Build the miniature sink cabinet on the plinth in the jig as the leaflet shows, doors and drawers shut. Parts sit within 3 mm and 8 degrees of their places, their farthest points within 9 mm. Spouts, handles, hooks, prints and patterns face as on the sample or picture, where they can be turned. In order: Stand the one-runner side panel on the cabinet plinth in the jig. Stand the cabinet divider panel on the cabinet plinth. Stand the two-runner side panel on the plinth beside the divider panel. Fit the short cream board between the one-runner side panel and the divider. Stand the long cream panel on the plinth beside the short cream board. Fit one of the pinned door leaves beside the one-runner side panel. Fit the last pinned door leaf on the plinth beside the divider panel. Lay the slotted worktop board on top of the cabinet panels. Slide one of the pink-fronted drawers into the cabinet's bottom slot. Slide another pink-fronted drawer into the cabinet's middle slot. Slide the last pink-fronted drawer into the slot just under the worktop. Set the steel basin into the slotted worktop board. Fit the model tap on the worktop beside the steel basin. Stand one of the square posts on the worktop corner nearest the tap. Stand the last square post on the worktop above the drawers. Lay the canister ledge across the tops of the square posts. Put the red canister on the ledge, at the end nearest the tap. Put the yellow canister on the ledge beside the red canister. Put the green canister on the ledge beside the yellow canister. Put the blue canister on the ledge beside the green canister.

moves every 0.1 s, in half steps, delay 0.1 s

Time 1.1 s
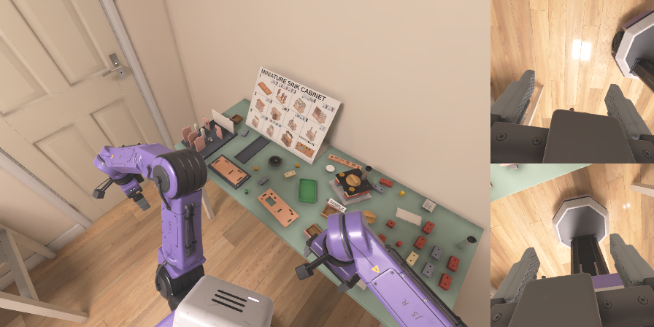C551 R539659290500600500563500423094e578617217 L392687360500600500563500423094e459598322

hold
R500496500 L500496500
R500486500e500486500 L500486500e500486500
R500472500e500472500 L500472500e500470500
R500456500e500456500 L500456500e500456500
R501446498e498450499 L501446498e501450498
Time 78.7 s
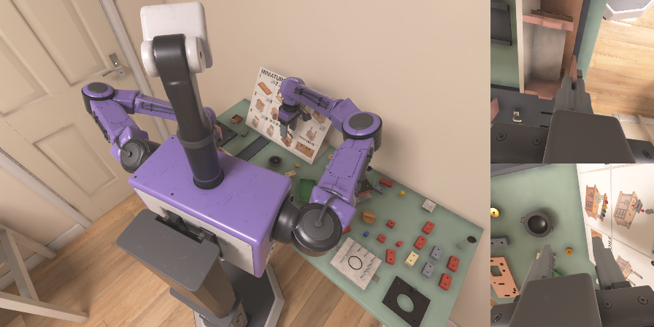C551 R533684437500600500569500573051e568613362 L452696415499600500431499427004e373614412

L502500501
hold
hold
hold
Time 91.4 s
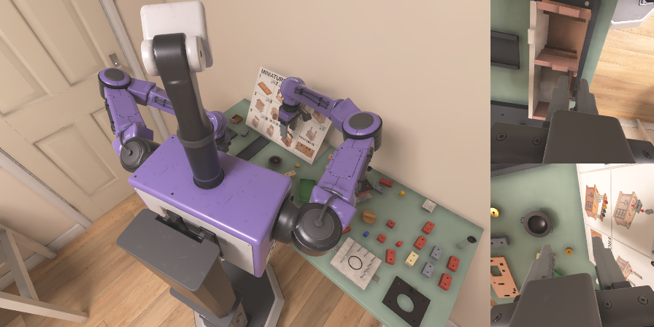C551 R533684437500600500569500573051e568613362 L462695409500600499432499427013e385607419

L531452474e531468505
L553480460500504500500e572466521
L573502447500506500500e602466532
L586520437500506500500e632474534
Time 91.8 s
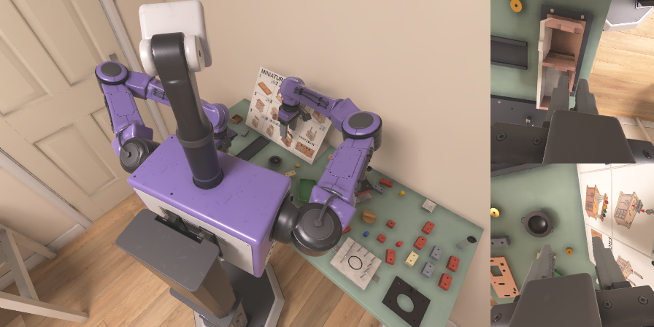C551 R533684437500600500569500573051e568613362 L467686405500600499431500428013e390601419

L593528432500506500500e642484530
L593534427500506500500e646496520
L593534427499508497540e643508508
L595534428499508497540e639514498
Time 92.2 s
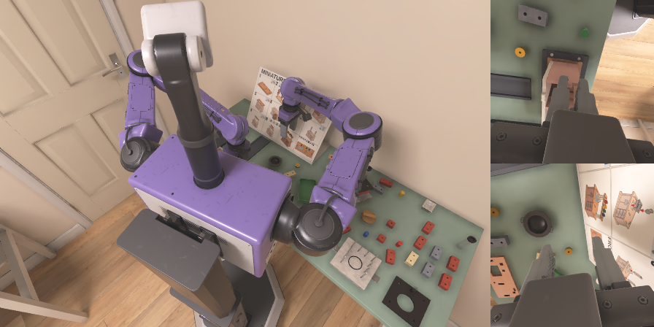C551 R534684437500600500569500573051e568613362 L483690393499600500428499430013e416597424

L595532428499506497540e635520485
L595532428501506498535e628524477
L594534430501506498500e620530470
L591534431499506497500e610534463
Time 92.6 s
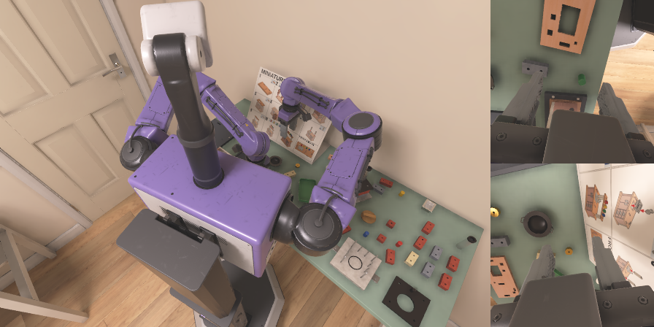C551 R533684437500600500569500573051e568613362 L500697380499600500425499434088e441600422

L585536437499506497500e598538460
L566546448e578542467
L548554466499504497500
L525552483
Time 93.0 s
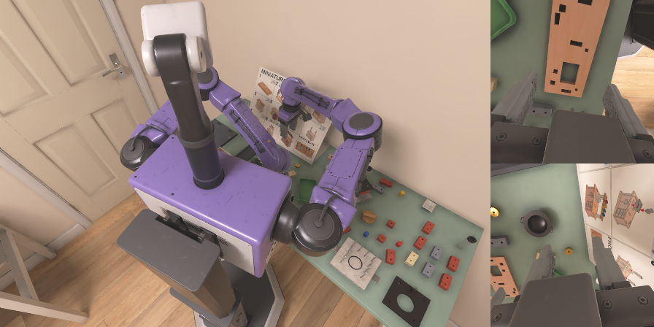C551 R534684437500600500569500573051e568613362 L516703368499600500423500437088e460606415

L511542494
L503524499
L500510500
hold
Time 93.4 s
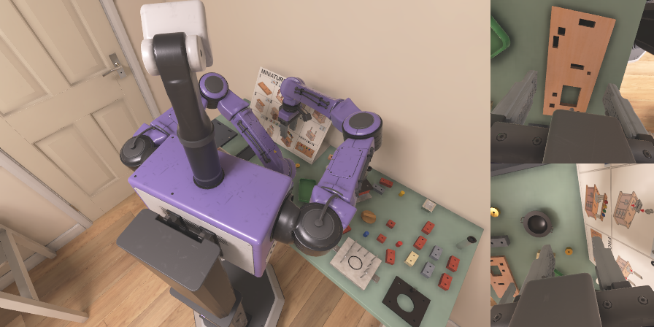C551 R534684437500600500569500573051e568613362 L519711365500600499422500437088e465612412

hold
hold
hold
L499514502502500501500
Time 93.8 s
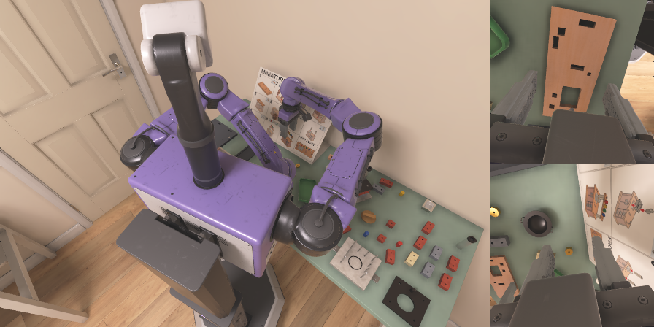C551 R534684437500600500569500573051e568613362 L519712366500600499422500437088e465612413

L501526503
L502536501
L502534501500498500500e507526499
L500524500
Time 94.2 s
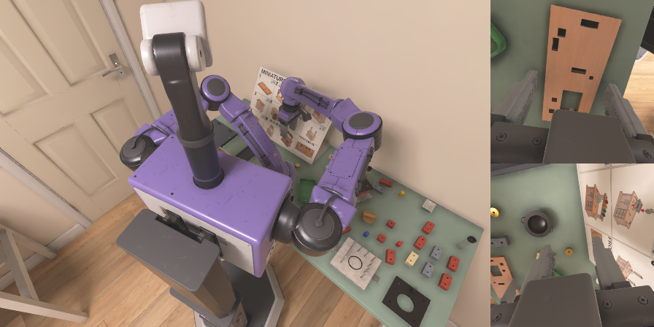C551 R534684437500600500569500573051e568613362 L519715366500600500422500437088e467614412

hold
hold
L498500499500500500460
L498500499500500500460
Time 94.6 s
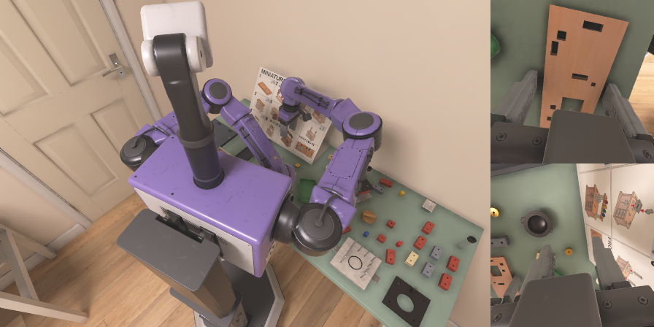C551 R533684437500600500569500573051e568613362 L519719366500600500423500437088e467616412

L500500500500500500460
L500500500500500500490
L500500500500500500490
L500500500500500500490
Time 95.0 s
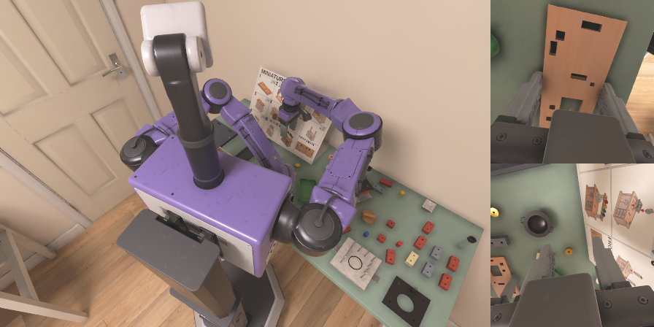C551 R534684437500600500569500573051e568613362 L519719366500600500423500437074e467616412

hold
hold
hold
hold
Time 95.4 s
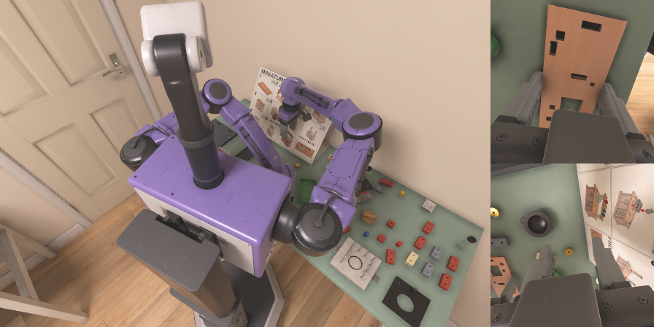C551 R534684437500600500569500573051e568613362 L519719366500600500423500437074e467616412

hold
hold
L500486500
L500468500
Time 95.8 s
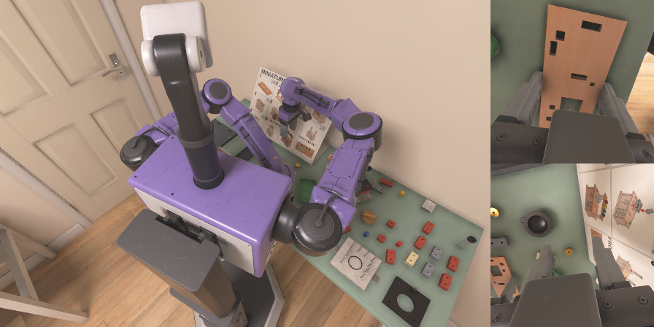C551 R534684437500600500569500573051e568613362 L519719366500600500423500437074e467616412

L496438505
L486414511e466446513
L470398524500498500500e441438524
L452400540e421438531
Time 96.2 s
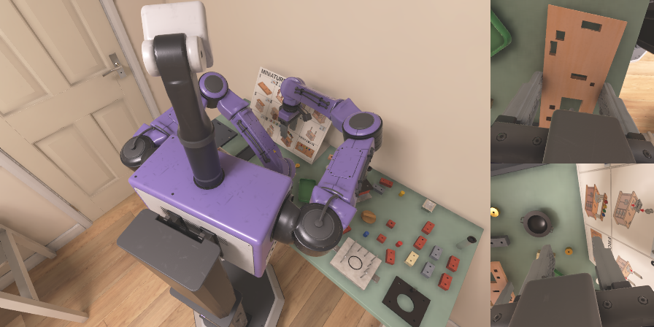C551 R534684437500600500569500573051e568613362 L518709367500600500423500437074e464610413

L433418558500496500500e401444535
L418438571499494502500e387456538
L409460578499492502500e377472536
L405474583499492502500e372484529
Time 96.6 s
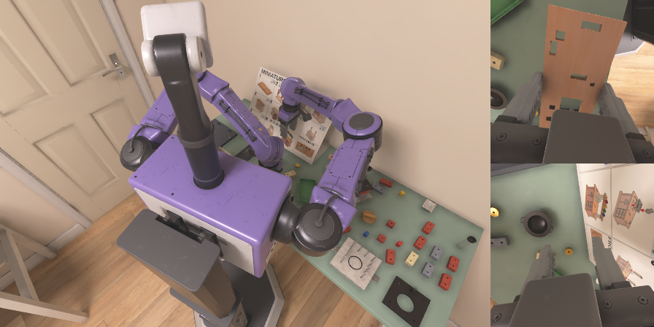C551 R534684437500600500569500573051e568613362 L508693376501600500424501435074e447599420

L404482585501492503500e366494522
L404484585501492503500
L402484584501492503500
L402486584e358512490
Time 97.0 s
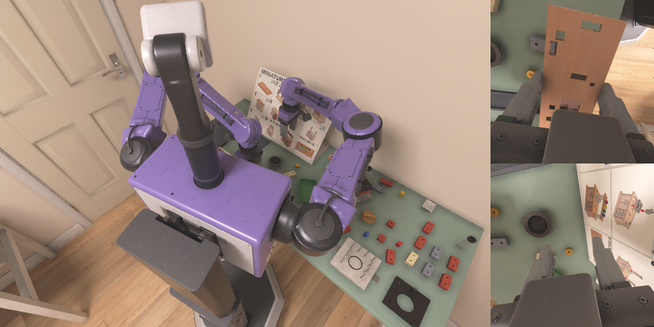C551 R534684437500600500569500573051e568613362 L490689392500600500428500431074e422597424

L406486581499494502500e362522481
L412492575499494502500e378530475
L430510559501494503500
L451530542502496501500
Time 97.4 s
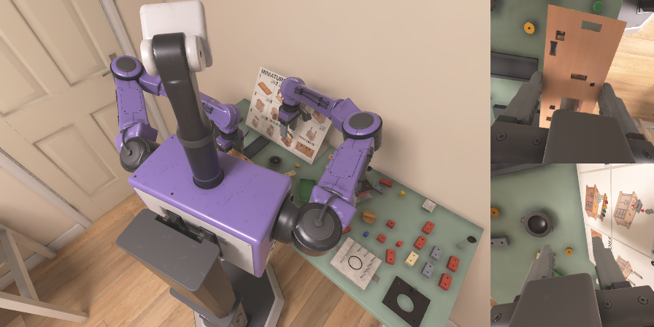C551 R533684437500600500569500573051e568613362 L473686407501600499430500428074e396601422

L474540524
L489538510
L497524503
hold
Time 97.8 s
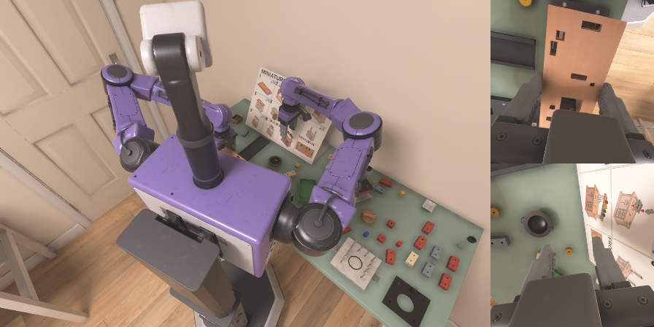C551 R533684437500600500569500573051e568613362 L467692412500600500431500427074e389605420

hold
hold
hold
hold
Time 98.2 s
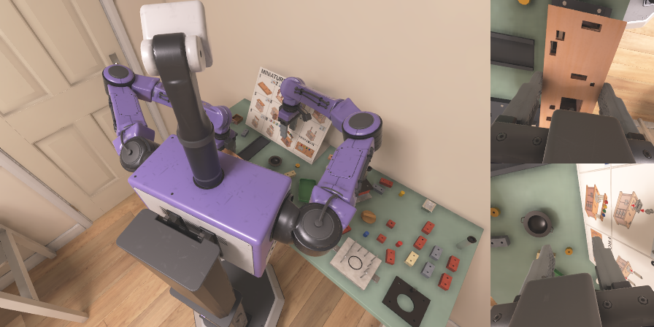C551 R533684437500600500569500573051e568613362 L467693412500600500431500427074e390606421

L500500500
L500504500500498500500
L500506500
L501510498
L501510498502500501500
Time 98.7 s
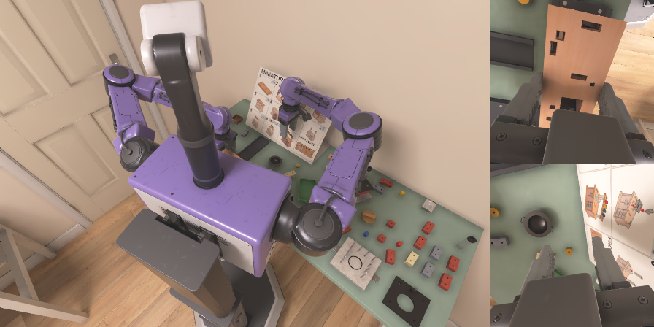C551 R533684437500600500569500573051e568613362 L467694412500600500432500426074e390606421

L500510500
L500510500
L500512500
L500512500499500502500
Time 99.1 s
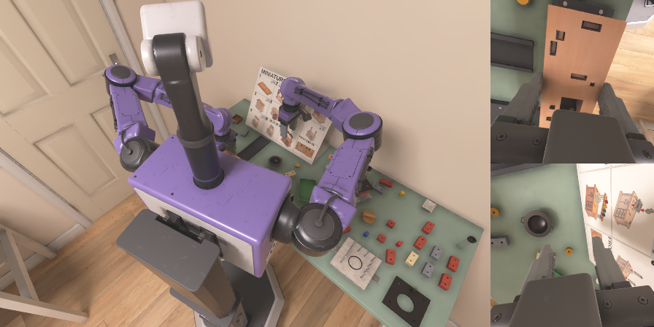C551 R533683437500600500569500573051e568613362 L467696412500600501432501427074e391606421

L500510500
hold
hold
L499504502
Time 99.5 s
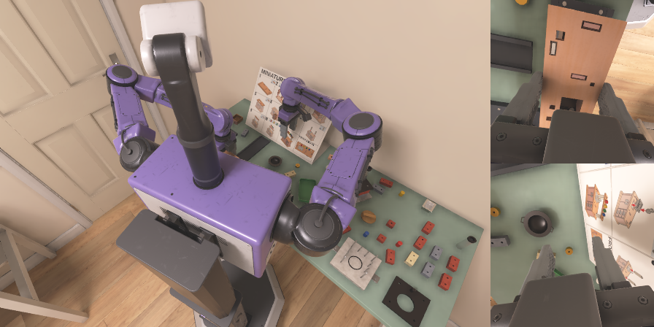C551 R533683437500600500569500573051e568613362 L467696412500600500432500427074e392606422

L499500502500500500510
L499500502500500500509
L500500500
hold
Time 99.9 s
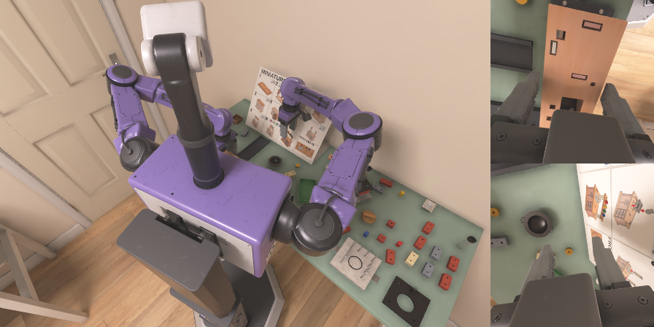C551 R533684437500600500569500573051e568613362 L467696413500600500432500427083e391606421

L499498497
L500486500
L499474502e490496493
L501456507500496500500e487490490
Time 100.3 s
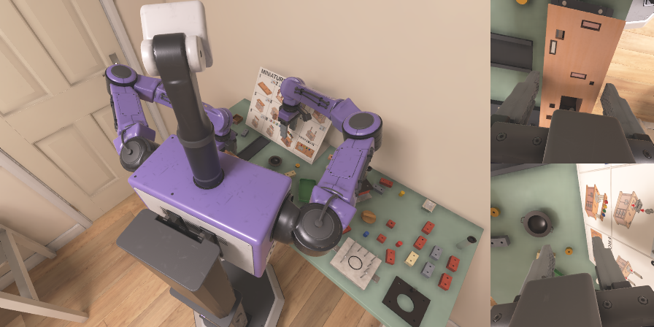C551 R534684437500600500569500573051e568613362 L467695412500600500432500427083e391606421

L500448515500490500500
L501454533500480500500
L500472550500470500500
L500494565500462500500
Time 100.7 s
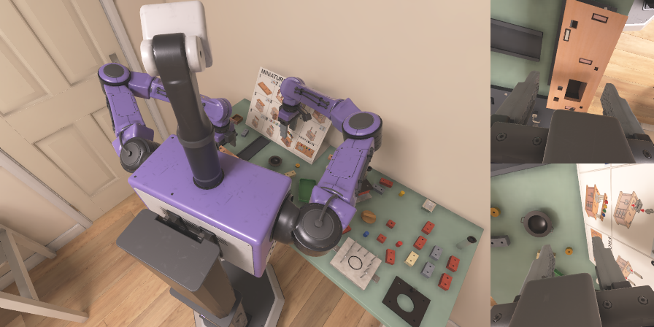C551 R533683437500600500569500573051e568613362 L467686416500600500438500421083e388604419

L501508572500460500500
L502514575502458501500
L500516574502458501484e511510509
L500516574500458500500
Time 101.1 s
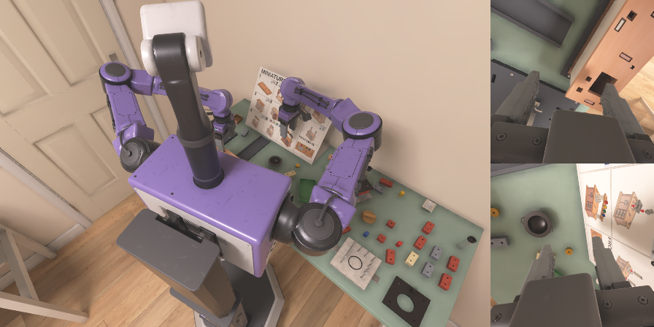C551 R533684437500600500569500573051e568613362 L467688430499600500461500408083e389603419

L500516574500458500500
L500516574500456500500
L500516574502456501500
L500516574503458499500
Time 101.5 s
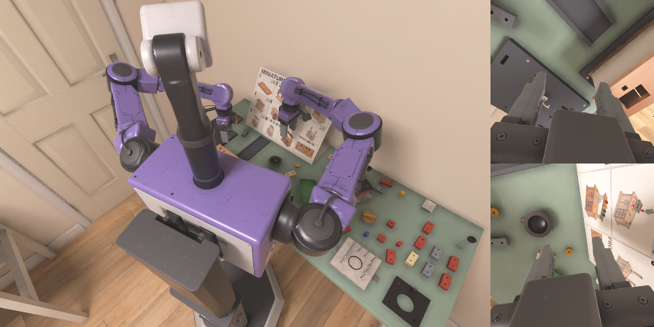C551 R533684437500600500569500573051e568613362 L467691444499600499488499401067e393604421

L501516572503458499500
L500516574501458498500e527512514
L500516574500458500500e528516515
L502516575500458500500
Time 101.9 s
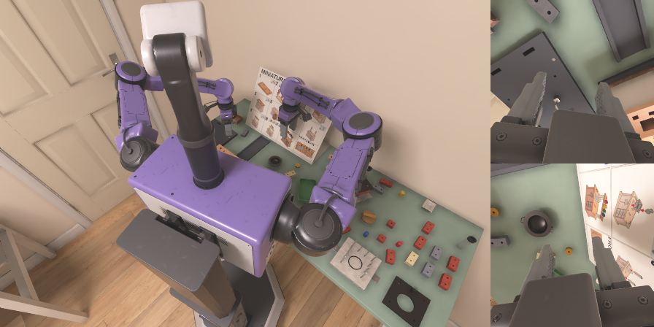C551 R533683437500600500569500573051e568613362 L467694457500600500515500401067e398605424

L503516573502458501500
L503516573503456499500
L501516572503456499500
L498516574501458498500
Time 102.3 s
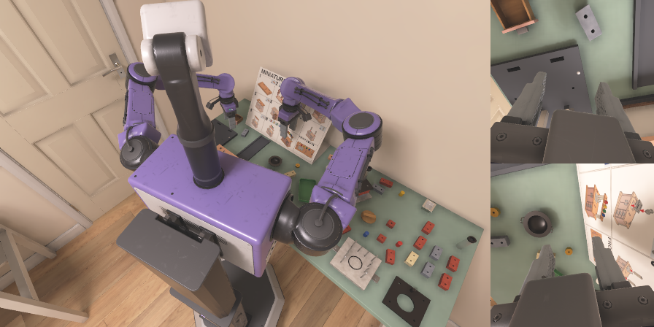C551 R534684437500600500569500573051e568613362 L468697471499600500542500409067e405608426

L500516574500458500500
L500518574502458501500
L501522572502460501500
L502536560503466499500
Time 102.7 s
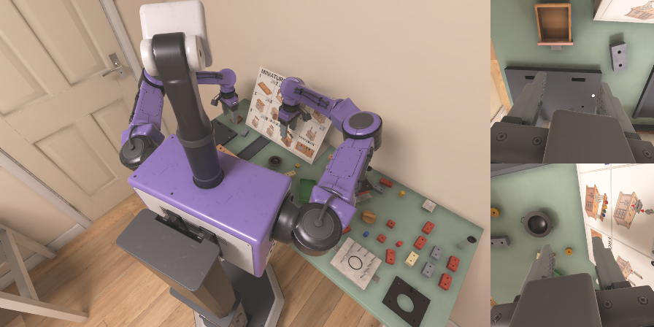C551 R533684437500600500569500573051e568613362 L468700485499600499565500424067e414612429

L501546546501474498500
L500548526501484498500e526548505
L499540513
L499524502502498501500
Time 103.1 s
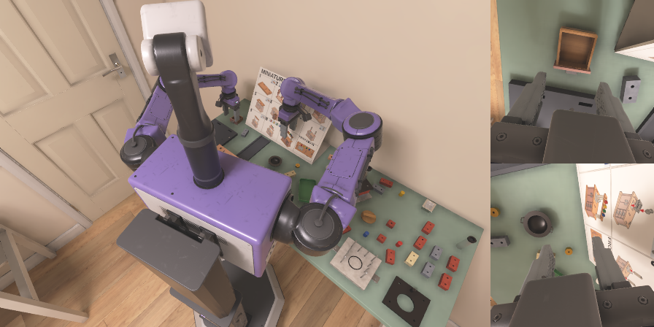C551 R534684437500600500569500573051e568613362 L468708493500600499576499435067e423621430

hold
hold
hold
L500500500
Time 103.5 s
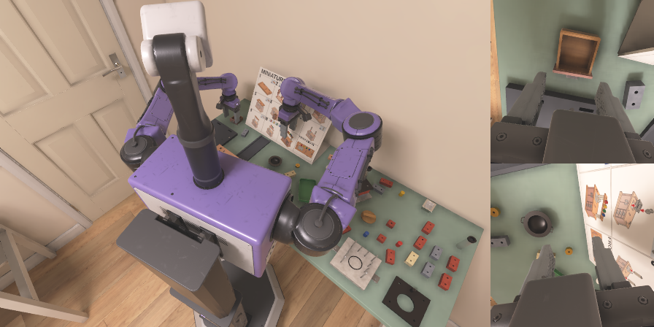C551 R534684437500600500569500573051e568613362 L468710493500600500576500435067e423623430

L500502500
L499512502
L499524502
L500532500
L500532500
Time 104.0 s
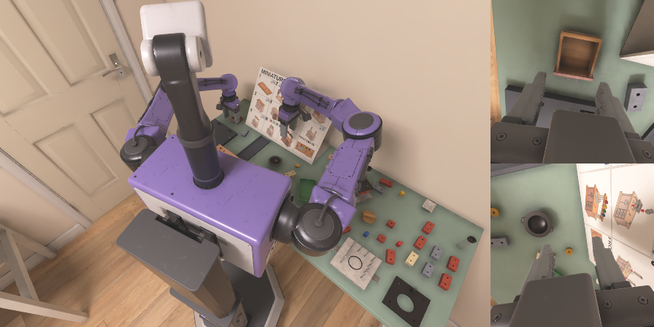C551 R533684437500600500569500573051e568613362 L468712493500600500576500435067e424624430

L500522500
hold
hold
L500500500501500498460
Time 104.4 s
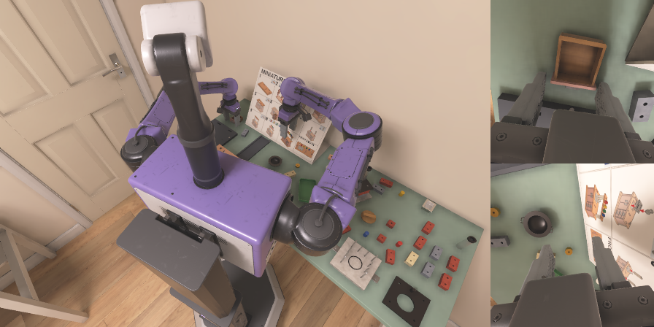C551 R533684437500600500569500573051e568613362 L468717493500600500576500435067e425627430

L500500500501500498460
L500500500500498500460
L500500500500500500490
L500500500500500500490
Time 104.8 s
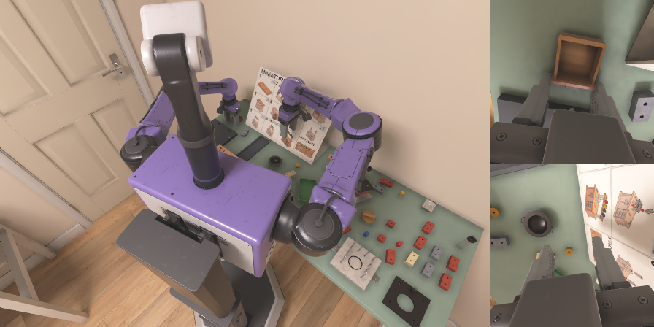C551 R533684437500600500569500573051e568613362 L468717493500600500576500435053e425627430

L500500500500500500490
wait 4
L500486500
L501468498
L508440491
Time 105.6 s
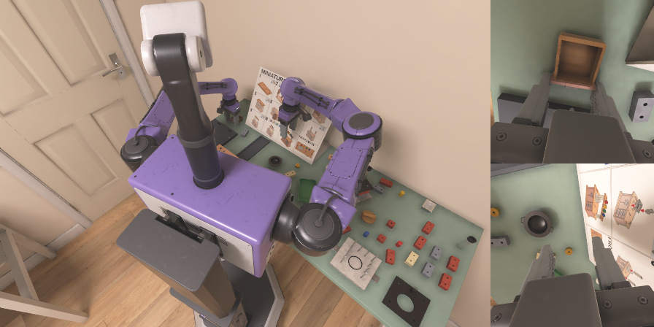C551 R533684437500600500569500573051e568613362 L468716493500600500576500436053e425627430

L520418480
L534402467e478438495
L545398457e488434493
L550400450e491436490
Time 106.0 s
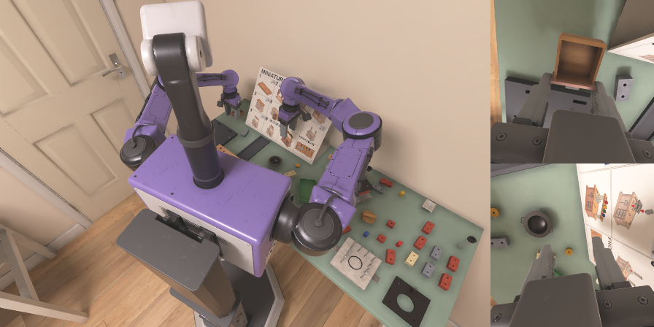C551 R533684437500600500569500573051e568613362 L471703491500600501577500436053e422617430

L550406450e501438487
L543426458e503454488
L534448467e506470492
L522478479
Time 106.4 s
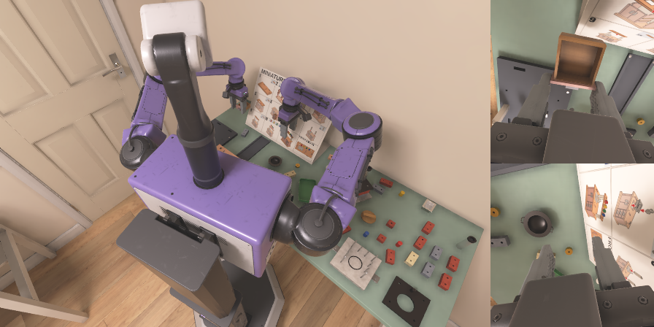C551 R534684437500600500569500573051e568613362 L480686482500600501576500436053e421606427

L514502489
hold
hold
L500502500
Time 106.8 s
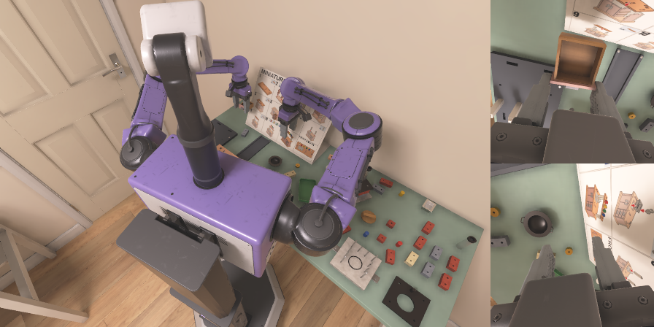C551 R533684437500600500569500573051e568613362 L483684479500600500577500436053e422604427

hold
hold
B500500501
B500500511
B500500528
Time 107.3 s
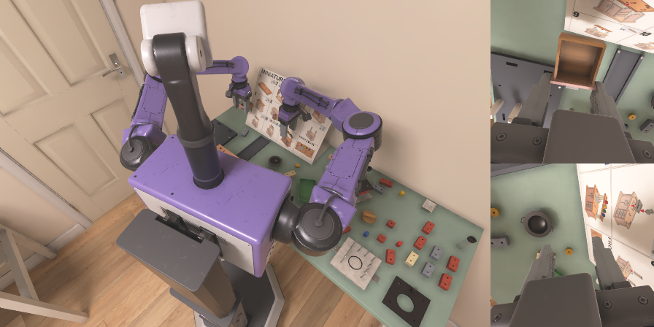C551 R533684437500600500568500573051e568613362 L483684479500600500577500436053e422605427

R496500500 L496500500 B500500546
L491500500 B500500553
R493498501 B500500549
B500500535
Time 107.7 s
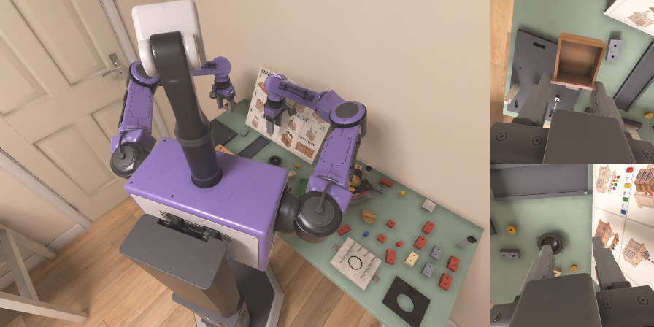C551 R516684445500600500558500581051e562613373 L460684480500600500584500446053e409605421

B499500516
R510500498 L512496499 B492500502
B480500496
B465500495
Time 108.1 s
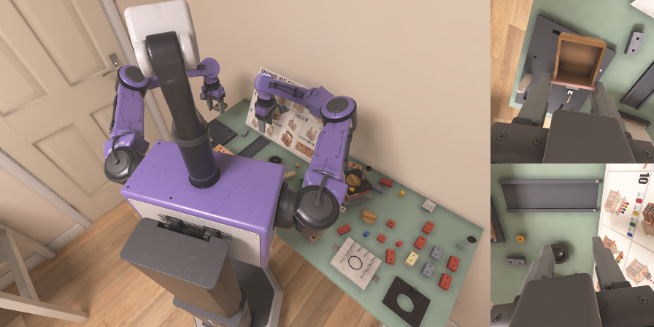C551 R510684446500600500555500584051e557613378 L453685478500600500587500450053e402604416

B452500495
B444500495
B439500494
B439500494
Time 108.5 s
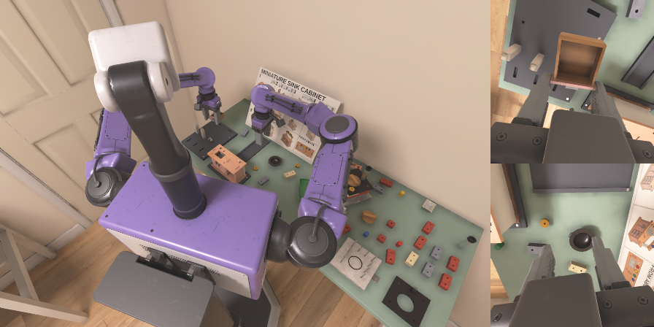C551 R505683424500600500556500583051e553613359 L449684457500600500586500449053e398604399

B444500494
B453500495
B464500496
L500504504 B477500498
